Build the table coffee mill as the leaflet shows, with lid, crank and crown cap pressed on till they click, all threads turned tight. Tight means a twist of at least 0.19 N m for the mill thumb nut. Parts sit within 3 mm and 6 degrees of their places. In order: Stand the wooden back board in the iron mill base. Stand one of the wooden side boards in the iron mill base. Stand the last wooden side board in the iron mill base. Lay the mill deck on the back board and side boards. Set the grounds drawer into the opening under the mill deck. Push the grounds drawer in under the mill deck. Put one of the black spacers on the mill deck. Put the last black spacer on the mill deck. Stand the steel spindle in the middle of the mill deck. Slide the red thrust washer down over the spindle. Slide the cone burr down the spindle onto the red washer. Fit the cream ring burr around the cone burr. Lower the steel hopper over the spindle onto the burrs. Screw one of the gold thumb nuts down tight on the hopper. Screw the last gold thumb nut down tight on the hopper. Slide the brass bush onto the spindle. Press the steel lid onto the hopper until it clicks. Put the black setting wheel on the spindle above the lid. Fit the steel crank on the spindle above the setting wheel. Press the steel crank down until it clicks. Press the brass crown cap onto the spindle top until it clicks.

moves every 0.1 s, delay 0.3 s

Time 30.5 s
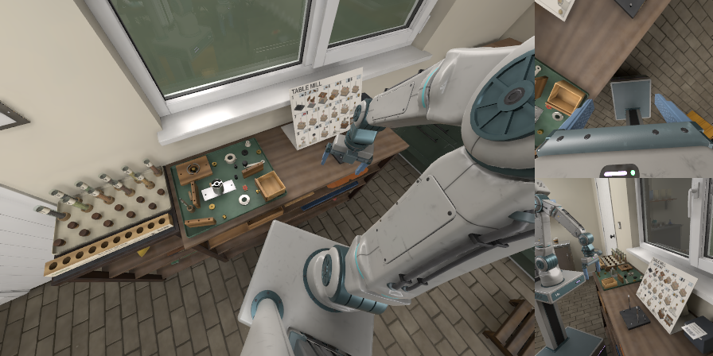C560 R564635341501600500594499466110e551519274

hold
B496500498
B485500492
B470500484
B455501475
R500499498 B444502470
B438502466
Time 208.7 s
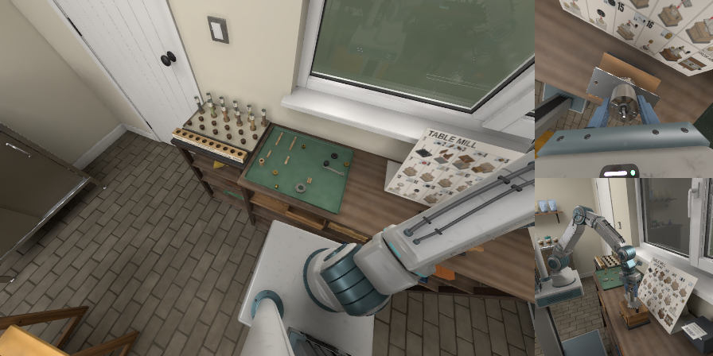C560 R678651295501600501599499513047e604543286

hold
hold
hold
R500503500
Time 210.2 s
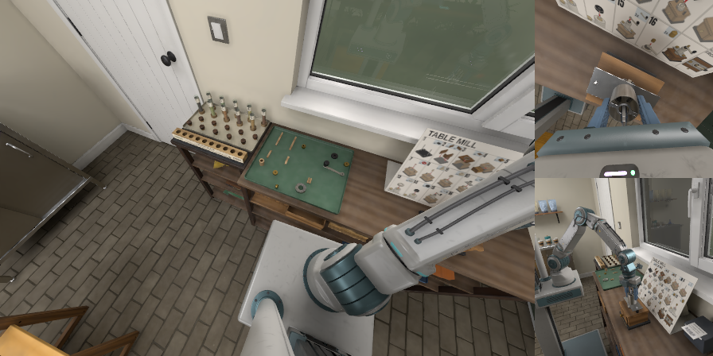C560 R678656296501600501599499513047e606545287

R499494500
R500486500
R500476500
R500467500
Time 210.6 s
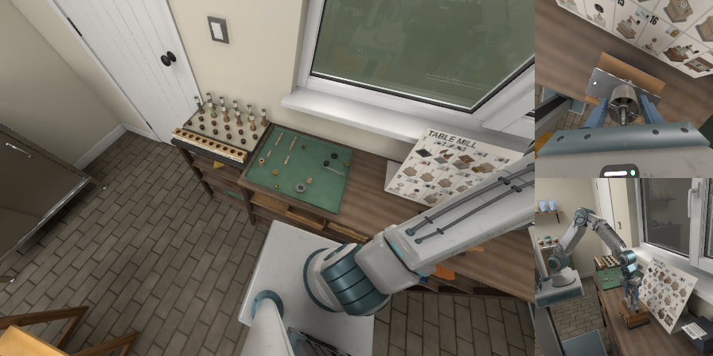C560 R678656296500600501599500513056e606546287

R499465501
R499469500
R495476502
R489482505500499500500
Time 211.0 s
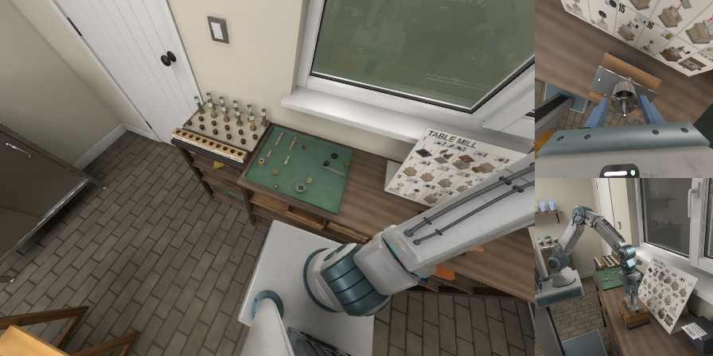C560 R678648296500600501599500513056e603542285

R477485509500497500500
R465485514500495500500
R453483519500493500500
R445481523500492500500
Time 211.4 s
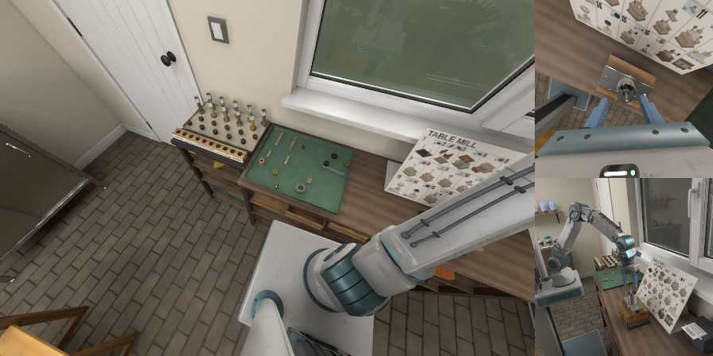C560 R676637296500600501599500513056e598538284

R440479524500490500500
R439479524499489501500
R438480525499489501500
R438482525500489501500
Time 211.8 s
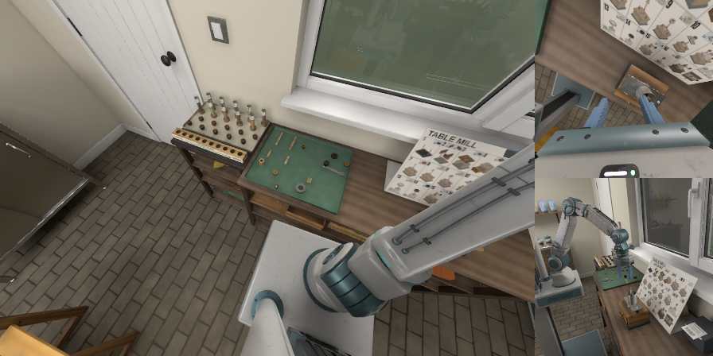C560 R659631303501600501598499522056e584529281

R438484525500488501500
R437487525500487501500
R437492526500486501500
R436496526500486501500
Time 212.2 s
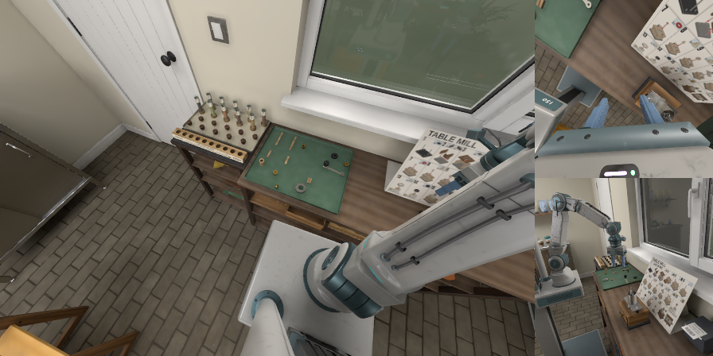C560 R634622313501600501593499536056e567521273

R436499526500486501500
R436500526500486500500
R437500526500486500500
R437500526500486500500
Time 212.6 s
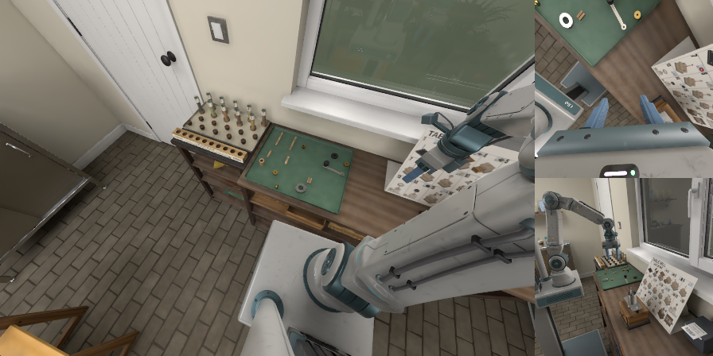C560 R609619324501600501585499553056e556518266

R437501526499486501500
R437502526499486501500
R438507526500486501500
R439515525501485501500
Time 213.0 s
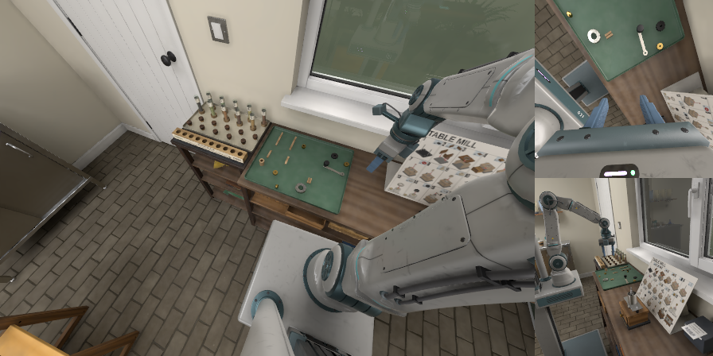C560 R586618333501600501574499567056e550517263

R443525524500485500500
R448535523500486500500
R452542521500487500500
R454547519500487501500e489515547
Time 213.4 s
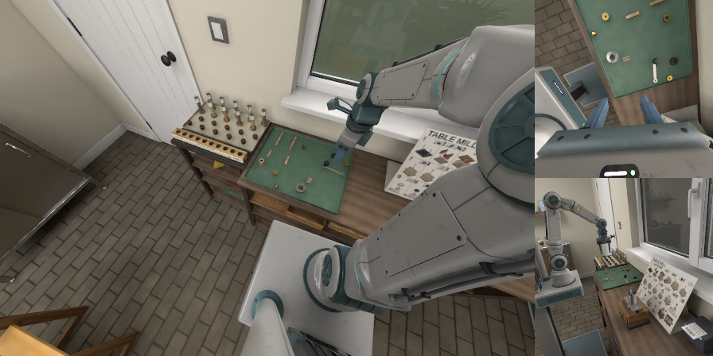C560 R557621345500600500558500582056e549518269

R455548519501487500500e486519548
R456549519501488500500e483522549
R457548519501489500500
R457548519500490500500
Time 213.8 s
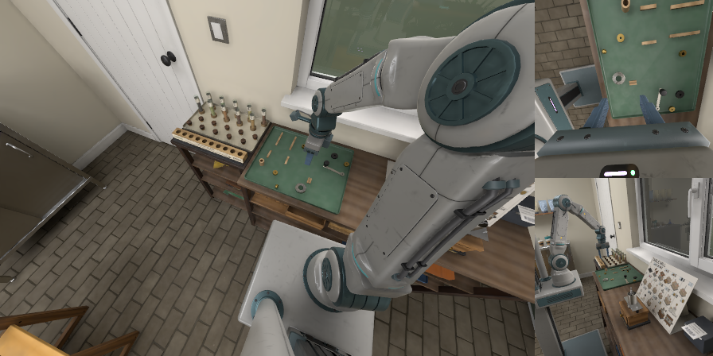C560 R536637353500600500541500591056e546522286

R459545518500491500500
R464541516501492501500
R470534514501494501500
R475528511501495500500
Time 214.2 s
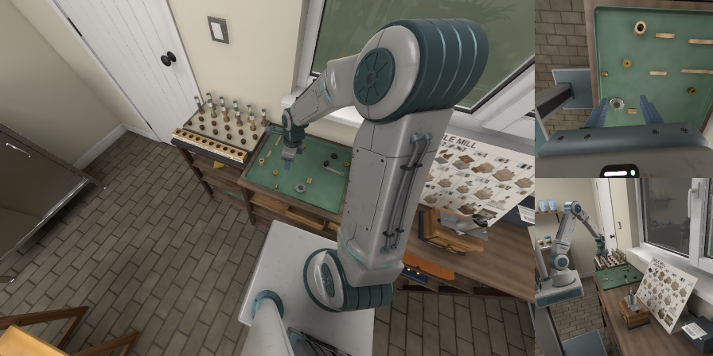C560 R518657361501600500526500597056e538532306

R481521509500497500500
R486515506500498500500
R493508504
R497504501501499500500
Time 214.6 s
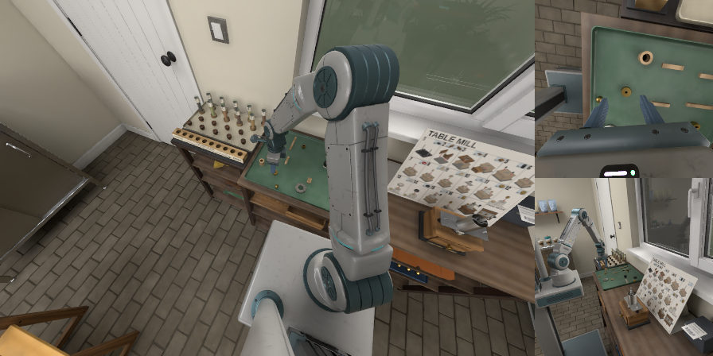C560 R505672366500600500517500599056e530543318

R500500500
hold
hold
R500500500
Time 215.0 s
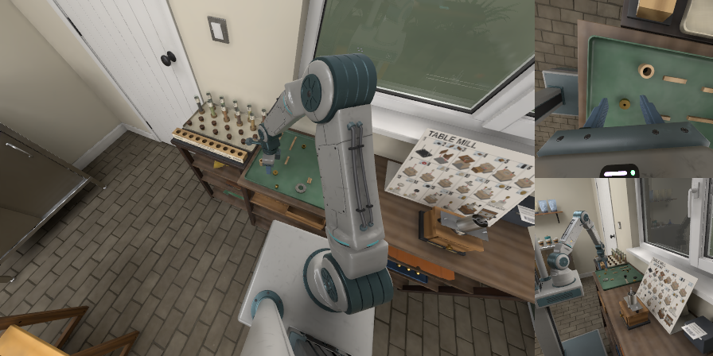C560 R501676368500600500515500599056e527547321

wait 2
R507502499500500500490
R513504498
R517508498
R515512498
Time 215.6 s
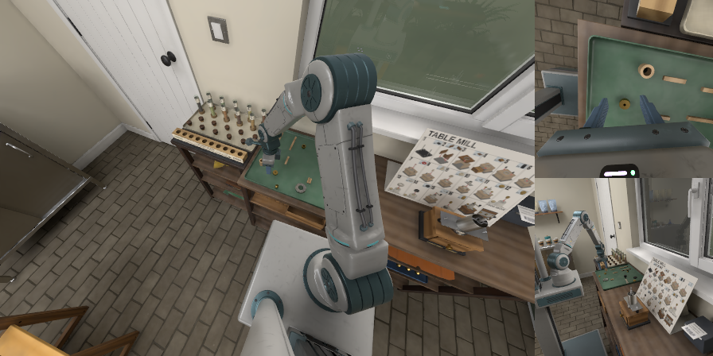C560 R501676368500600500514499599056e527547321

R510517498
R505519499499500500500
R501517500
R500513501
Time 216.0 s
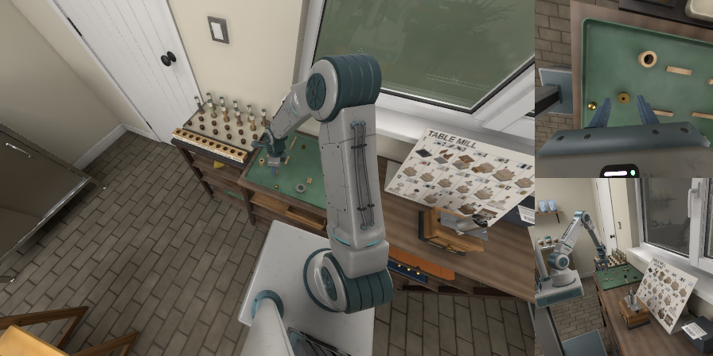C560 R507680367500600501514499599046e530548322

R500507500
hold
hold
hold
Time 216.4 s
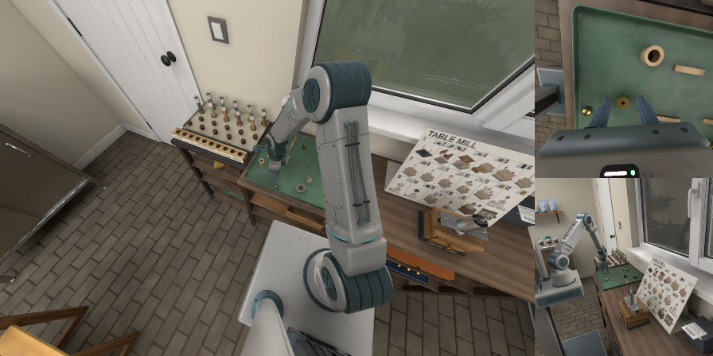C560 R508686367500600500514500599046e529552326

hold
R500500500500500500460
R500500500500500500460
R500500500500500500471
hold
R502497499
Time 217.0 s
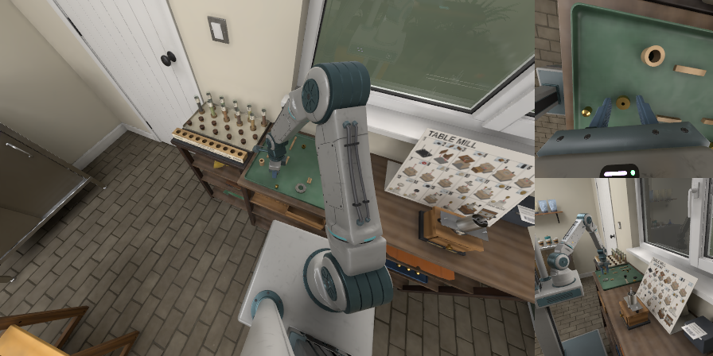C560 R508687367500600500514500599029e529552326

R504491498
R509487496
R516489493
R528491488500499500500
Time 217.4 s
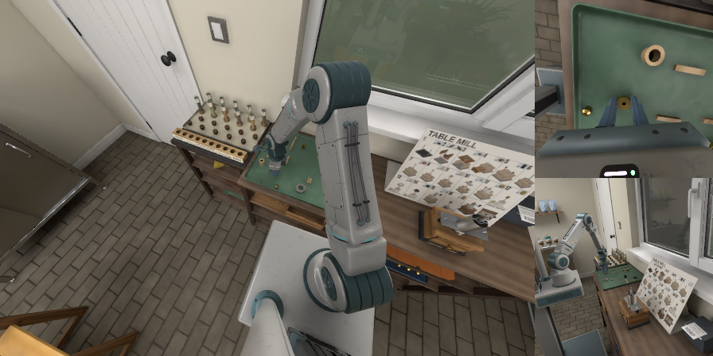C560 R508686367500600500514500599024e529552326

R540491482500498500500
R551490477500497500500
R559489473500497500500
R563488472499497500500
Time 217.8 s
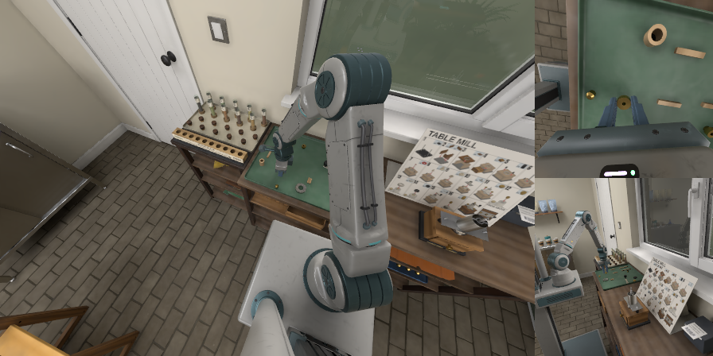C560 R514682364500600500514500599024e534548323

R564488471499496500500
R564488471500496500500
R564488471500496500500
R564488471500496500500
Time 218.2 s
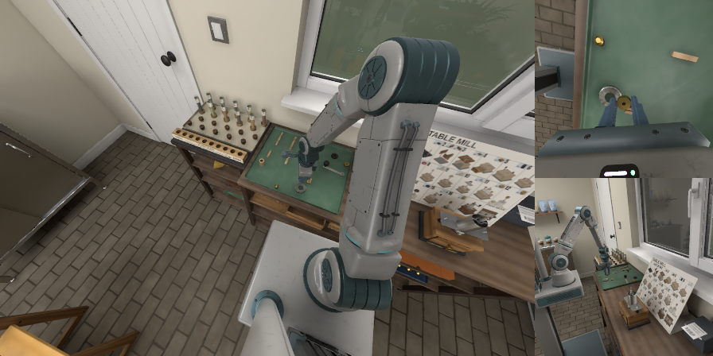C560 R537678355500600500510500600024e548540316

R564489471499495500500e535490470
R563488472499495500500
R563488472499495500500
R564488472500496500500
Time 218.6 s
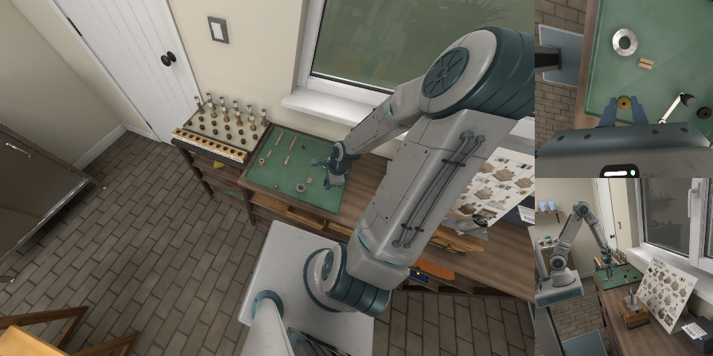C560 R566672342500600500503500600024e565534305

R564489472500496500500
R563488472500495500500
R563488472500495500500
R564488473500496500500
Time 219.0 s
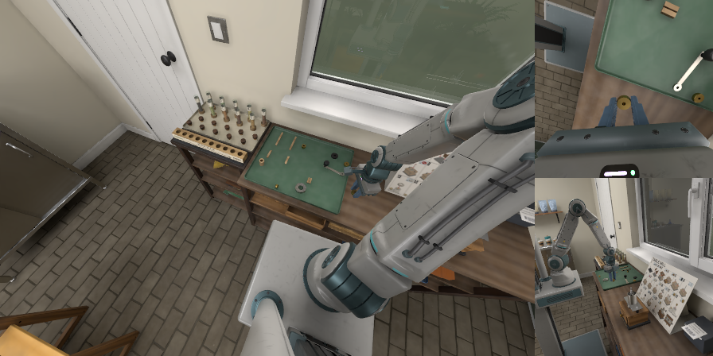C560 R592667330500600500496500600024e579531292

R564489473500496500500
R563489473500496499500
R563488473500496499500
R559489474500496500500
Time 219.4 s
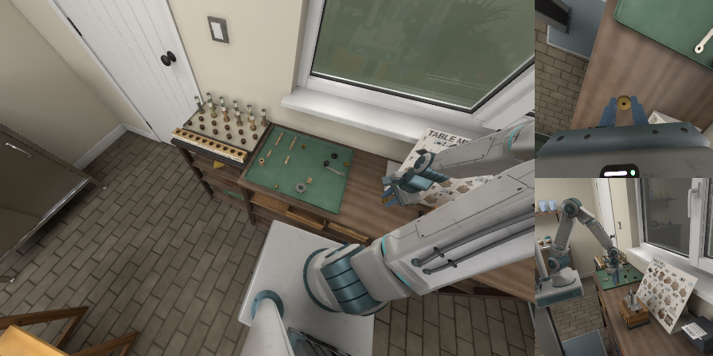C560 R615663320500600500491500600024e590531279

R554490477500497500500
R546492480500498500500
R538493484
R529495487500499499500
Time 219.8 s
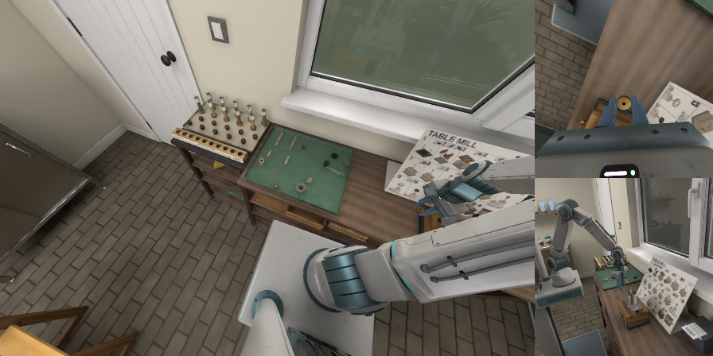C560 R640658309500600499485501599024e599534268

R521496491500499499500
R512497495
R505499498
hold
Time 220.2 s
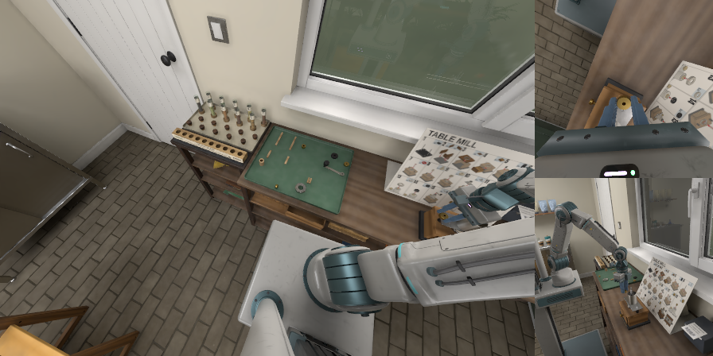C560 R657655302500600499483501599024e604537263

hold
hold
hold
hold
hold
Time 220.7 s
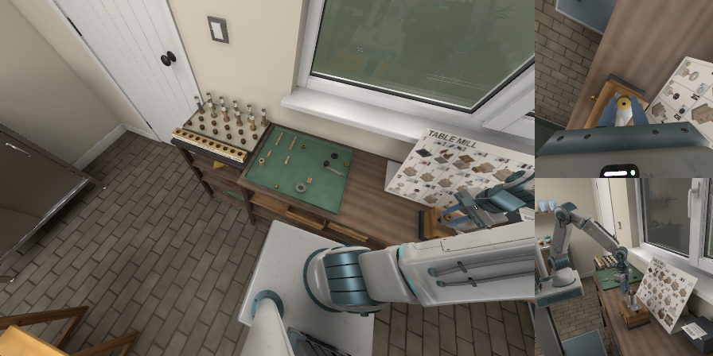C560 R660655301500600499483501598024e606538262

R505500502
R509500504
R511501504
R508502503
R505503502
R502505501
R500505500
